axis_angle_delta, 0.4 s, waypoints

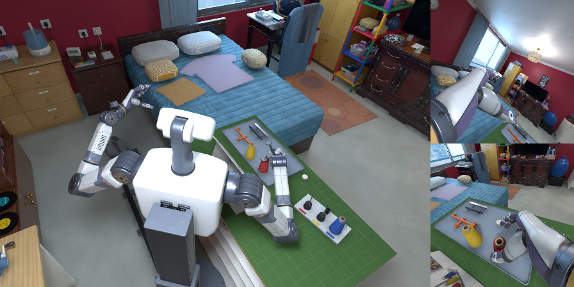R 578 -310 141, 40 50 -77, 79 -62 0, 72, tips 15 3 125, 24 90 126, 6 90 125, -10 40 66, -21 39 59. L 524 319 464, 47 -87 -17, -83 -37 -42, 96, tips 15 12 123, 21 -106 124, 4 -106 125, -13 -107 122, -28 -104 102. Base. Camera -508 -208 1276, 69 13 -71, 21 -98 3

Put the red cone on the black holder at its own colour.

right position: 0.3 0.3 -0.3; rotation: 0.07 -0.88 -0.47 0.2; gripper: 7.2; thumb: 0.0 0.0 0.0; index: 0.0 0.1 0.0; middle: 0.0 0.0 0.0; ring: 0.0 0.1 -0.1; little: 0.0 0.0 0.0
left position: -0.1 0.0 0.0
base: 0.0 0.0 0.0
